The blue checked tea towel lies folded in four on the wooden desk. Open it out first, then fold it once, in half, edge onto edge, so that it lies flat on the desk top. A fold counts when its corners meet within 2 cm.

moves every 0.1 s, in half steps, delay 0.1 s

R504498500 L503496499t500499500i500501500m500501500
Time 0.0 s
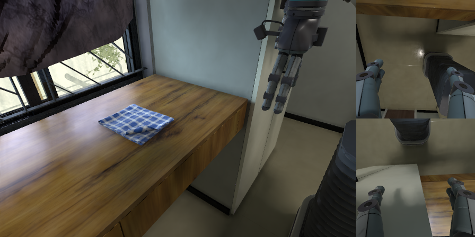C531 R599540449500600500438500421126t500425646i512574647m488574647e678498503 L559548358500600500562500578126t500575645i512426647m488426647e605506277

L487502507500496500500t500494500i500506500m500506500
L464512517502488501500t500488500i500512500m500512500
R502498501 L435522528502478501500t500488500i500512500m500512500
L415528535501472503500t500490500i500511500m500511500
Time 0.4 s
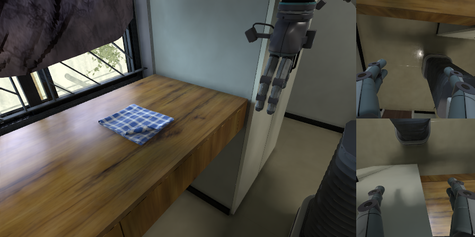C531 R599541449500600500438500421126t500425646i512574647m488574647e678498503 L554550360500600501557499582115t500567646i512435647m488435647e603505279

L406532540501470503500t500493500i500511500m500511500
L405532541501470503500t500495500i500511500m500511500e447468569
L403530540503468504500t500495500i500511500m500511500e446470573
L403532540503468504500t500494500i500511500m500511500e444478579
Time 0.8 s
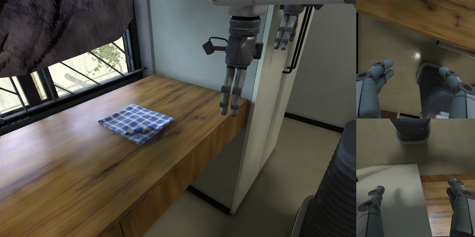C531 R599541449500600500438500421126t500425646i512574647m488574647e678498503 L533557368500600500538500592093t500558646i512448647m488448647e592499291

L400534541503468504500t500493500i500511500m500511500e442486582
R503498499 L402536542503468504500t500492500i500511500m500511500e440496586
L405536541503468504500t500491500i500512500m500512500e441504587
L406540540504470502500t500491500i500512500m500512500e441514587
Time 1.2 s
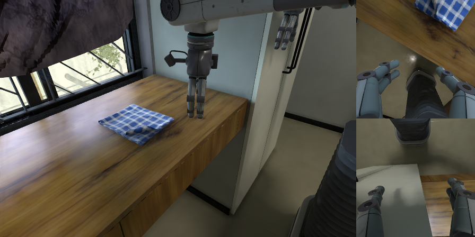C531 R599541449500600500438500421126t500425646i512574647m488574647e678498503 L511566377499600501515499599073t500550646i512460647m488460647e581496307

L407544541504470502500t500491500i500512500m500512500e440528586
L407546541504470502500t500491500i500505500m500505500e435550581
L413548539504472502500t500490500i500506500m500506500e441558579
L416550536504474502500t500488500e445568577
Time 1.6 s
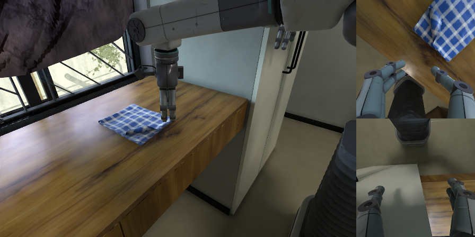C531 R599541449500600500438500421126t500425646i512574647m488574647e678497502 L491576385498600502494497600051t500539646i512471647m488471647e568501324

L427542533503476504500i500501500m500501500e455566571
L440536527503480504500t500491498i500509498m500509498e459566567
L454526523503484504500t500497500i500501500m500501500e470556559
L463520518502486501500t500494499i500504499m500504499e477548558
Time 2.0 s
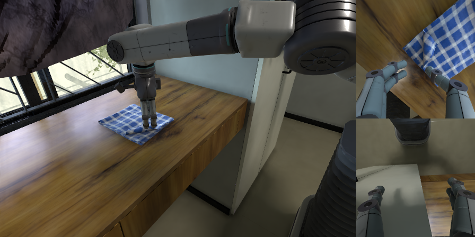C531 R599541449500600500438500421126t500425646i512574647m488574647e678498503 L476586392497600503478496597035t500528645i512476646m488476646e559514338

L478512511502492501500t500499500i500498500m500498500e485536544
L493504505t500499500i500498500m500498500e491522525
Le496510511
hold
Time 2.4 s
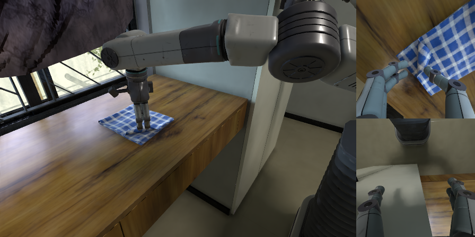C531 R599541449500600500438500421126t500425646i512574647m488574647e678498503 L471589394497600504473495596033t500526645i512476646m488476646e556520345

hold
L496502500500498500500
L483514502499494497500
L477522505
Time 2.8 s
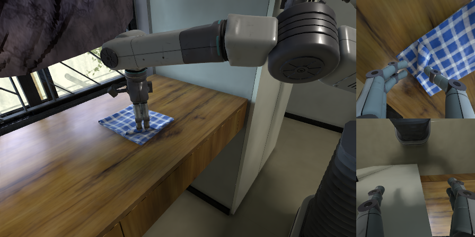C531 R599540449500600500438500421126t500425646i512574647m488574647e678498503 L470589394497600504472495596034t500526645i512475646m488475646e556520345

L482524508499496497500e483576552
L492520502e488564534
L501520498
L505512496
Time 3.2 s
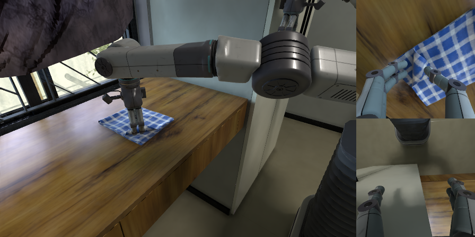C531 R599540449500600500438500421126t500425646i512574647m488574647e678497502 L466595395499600504470496595034t500526645i512475646m488475646e554532353

hold
hold
L507496499
hold
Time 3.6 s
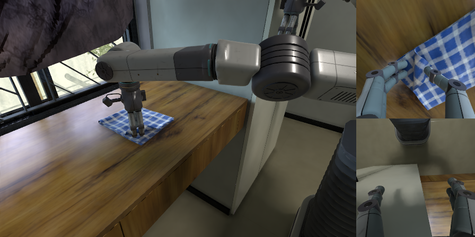C531 R599541449500600500438500421126t500425646i512574647m488574647e678497502 L466596395499600504470496595034t500526645i512475646m488475646e553533353

hold
L508498498
L511502497
L511504497
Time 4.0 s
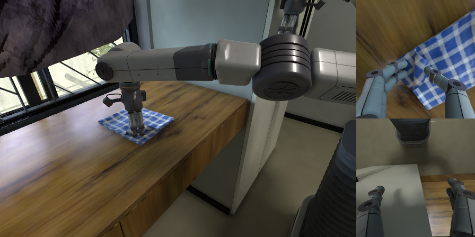C531 R599541449500600500438500421126t500425646i512574647m488574647e678497502 L466597395499600504470496595034t500526645i512475646m488475646e553533353

L508504498
L507506499
L507506499
L507496499
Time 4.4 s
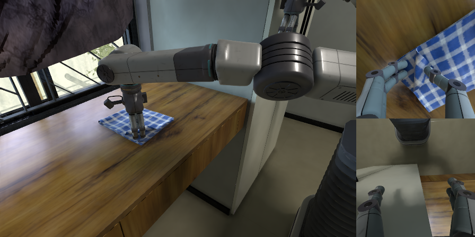C531 R599540449500600500438500421126t500425646i512574647m488574647e678497502 L466598394498600504470496595034t500526645i512476646m488475646e553532351

Li500499501
hold
hold
hold
Li500499501
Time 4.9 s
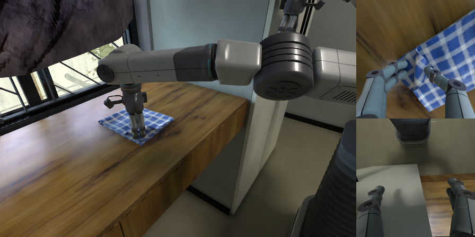C531 R599541449500600500438500421126t500425646i512574647m488574647e678497502 L467598395499600503470496595034t500526645i512475646m488475646e553532351

hold
L504498500496500498500
L508502502496496498500e496534525
L520502504498488499500e496508498
L537500504500478500500
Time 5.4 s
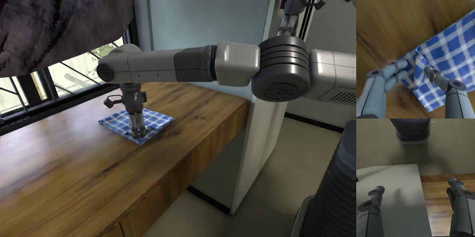C531 R599541449500600500438500421126t500425646i512574647m488574647e678497502 L466598395499600502469498595034t500526645i512475647m488475646e553534353

L548500508500472500500
L556500510500466500500
L559500514500464500500i500498500
L558500515500464500500
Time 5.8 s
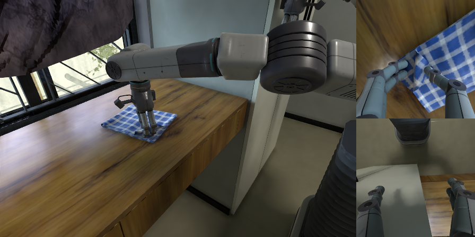C531 R599540449500600500438500421126t500425646i512574647m488574647e678497502 L474598397499600501451498587033t500526645i512476647m488475646e555525345

L556500514500464500500
L559500516501462498500i500497501
L558500518501464498500
L559500521500464500500
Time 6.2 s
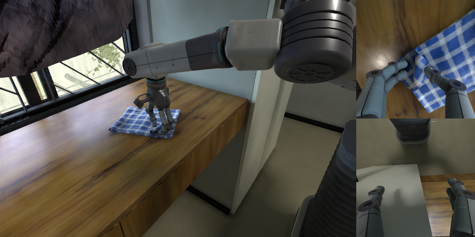C531 R599541449500600500438500421126t500425646i512574647m488574647e678497502 L485598400498600501431498572034t500526645i512475646m488475646e557518339

L559500521498464499500
L560500524501462498500m500500501e504490497
L561500526501462498500e499502493
L560500528500464500500t500501500i500498501e500502496
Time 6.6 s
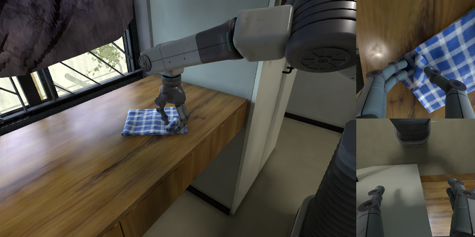C531 R599541449500600500438500421126t500425646i512574647m488574647e678497502 L497598405498600501414498552034t500526645i512475646m488475646e559513336

L561500531500464500500e500500504
L563500534500464500500m500499500e498502508
L564500537500462500500e499500511
L564500537500464500500m500498500e498500517
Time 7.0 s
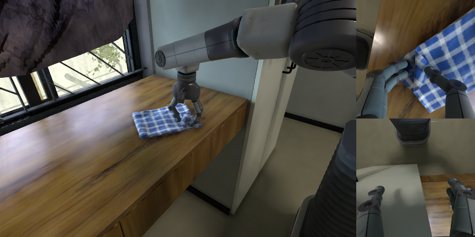C531 R599541449500600500438500421126t500425646i512574647m488574647e678498502 L509598411498600500404498528034t500527645i512475647m488476647e560512335

L564500542501464498500e492512519
L564500546501464498500t500499500i500497501e492514519
L565500549500462500500m500498500e493512526
L565500552500464500500e491516529
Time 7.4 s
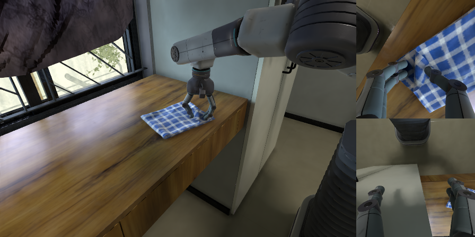C531 R599541449500600500438500421126t500425646i512574647m488574647e678497502 L521598419499600500400499502034t500527645i512475647m488475647e560512337

L560500549500470500500e488522530
L550500543500474500500t500500501e492516532
L542500536502478501500e496508532
L530500528502484501500m500500501e497508523
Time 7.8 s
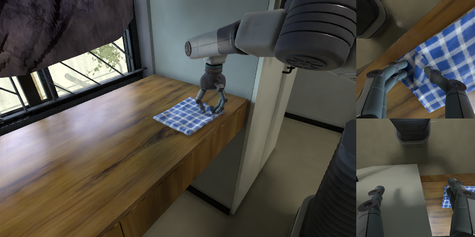C531 R599540449500600500438500421126t500425646i512574647m488574647e678497502 L532598429499600499402498480035t500526645i512475647m488474647e558514342

L516500513t500499500e495512513
L507500504500498500500i500497501
Lm500501500
hold
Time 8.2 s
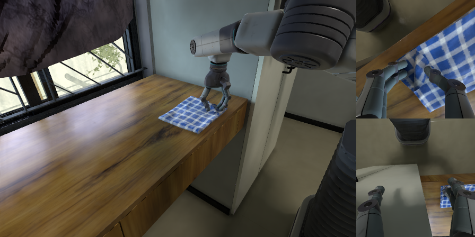C531 R599541449500600500438500421126t500425646i512574647m488574647e678497502 L536598433498600499404498473034t500526646i512475647m488475647e558515344

L504500500501500498500t500494499i500503500m500505499
L503498499502500496500i500505500m500506500
L501496498501500494500t500494500i500505500
Lt500495500i500505500m500505500
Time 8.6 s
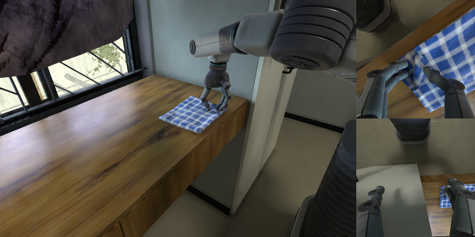C531 R599541449500600500438500421126t500425646i512574647m488574647e678497502 L536598433500600500404500473029t500523646i512477647m488478647e558516344

L501496498501500498500t500495500i500505500m500506500
Lt500494500i500505500m500506500
L500498500t500495500i500505500m500506500
Lt500495500i500505500m500506500
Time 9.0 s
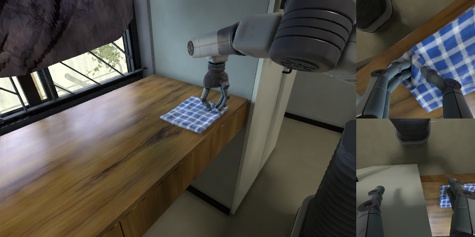C531 R599541449500600500438500421126t500425646i512574647m488574647e678497502 L535597432502600500404502473017t500518646i512482647m488484647e558516343

Lt500494500i500506500m500506500
Li500506500m500506500
L501498498t500494500i500506500m500506500
Lt500494500i500506500m500506500
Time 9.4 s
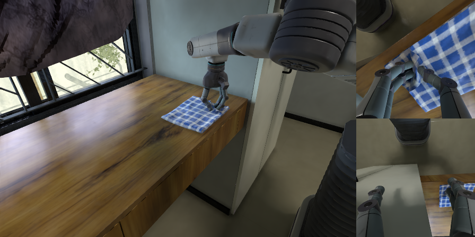C531 R599540449500600500438500421126t500425646i512574647m488574647e678497502 L535598433502600500404502473006t500512646i512488647m488490647e558516343

Lt500494500i500506500m500506500
L502498501t500494499i500506499m500507499
Lt500498499i500507499
Lt500496498i500503499m500505498
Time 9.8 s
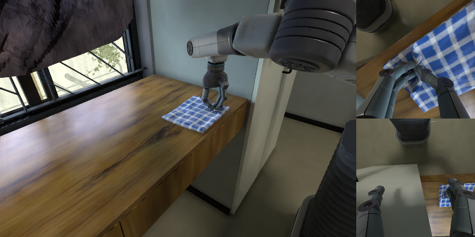C531 R599540449500600500438500421126t500425646i512574647m488574647e678497502 L535597432502600500404502473000t500508647i512493648m488494648e558516343

L503498499t500492497i500505498m500507497
Lt500489496i500506497m500508496
L503496499t500490496
L503490499
L503478499
L498462495499504502500
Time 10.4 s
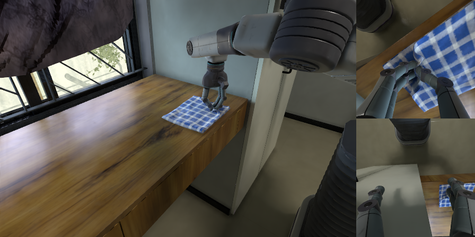C531 R599541449500600500438500421126t500425646i512574647m488574647e678497502 L535597432502600500404502473000t500508646i512494647m488495648e558516343

L494450490500508504500
L492448486501512503500
L493458487500512500500
L496474491
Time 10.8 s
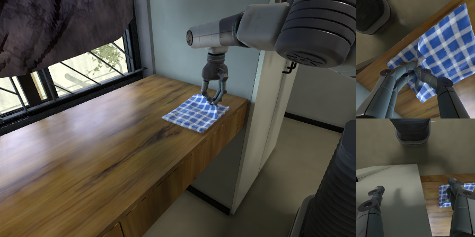C531 R599540449500600500438500421126t500425646i512574647m488574647e678497502 L533588431500600500402500478000t500508646i512494647m488495648e559513341

hold
hold
L504496502499500502500
L504496500
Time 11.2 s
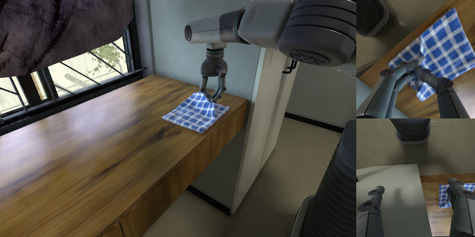C531 R599541449500600500438500421126t500425646i512574647m488574647e678497502 L532586429501600500402501481000t500508646i512494647m488495648e560512340

L500490496500498500500
L490472485500486500500
L481450476500476500500e503496486
L476438469500468500500
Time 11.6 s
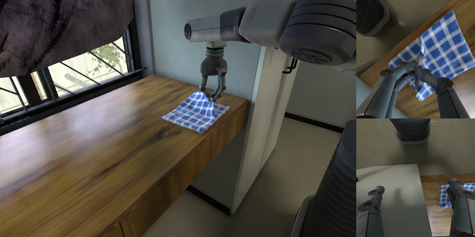C531 R599541449500600500438500421126t500425646i512574647m488574647e678497502 L531583428500600500403500477000t500508646i512494647m488495648e560511339

L472434464500466500500
L470436463499464502500
L467442459499464502500
L466452454498466499500
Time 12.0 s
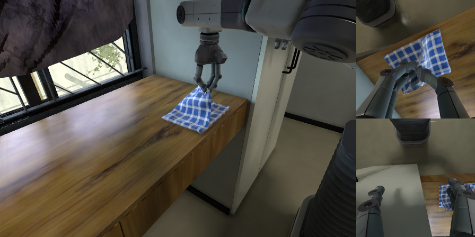C531 R599540449500600500438500421126t500425646i512574647m488574647e678497502 L525571421500600500411500454000t500508646i512494647m488495648e562508334

L461458449498466499500
L460466444500464500500e501504482
L456470442499464502500e502506480
L457480440499464502500e500508484
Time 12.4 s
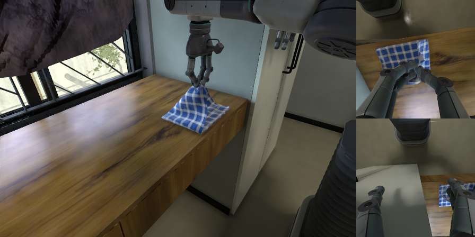C531 R599541449500600500438500421126t500425646i512574647m488574647e678497502 L516562411501600500426500433000t500508646i512494647m488495648e564507328

L456490442497464501500e500508488
L456500442496466500500e498510492
L456506442495466502500
L459516441493466501500
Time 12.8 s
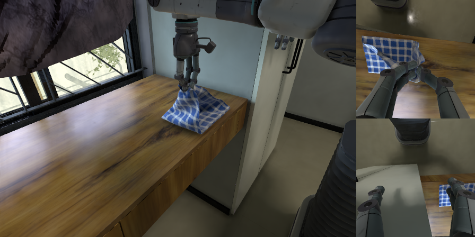C531 R599540449500600500438500421126t500425646i512574647m488574647e678498502 L506561398501600499445499416000t500507646i512495647m488495648e564508324

L457522440493466501500
L457530445492466502500
L457538445492464502500
L460548448491466504500
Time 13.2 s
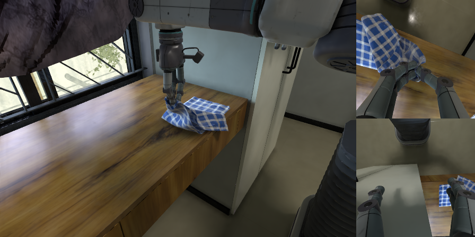C531 R599541449500600500438500421126t500425646i512574647m488574647e678497502 L497566386501600494468494405000t500507646i512495647m488495648e563510322

L461558451489468503500
L463564455487470502500e479534523
L466568459487472502500
L473564467489476503500
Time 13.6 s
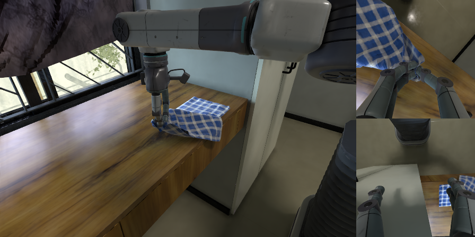C531 R599540449500600500438500421126t500425646i512574647m488574647e678497502 L488578375502599487491487401000t500507646i512495647m488495648e561515324

L482554479491482504500
L491542488494486503500
L495530493495490502500
L499514497
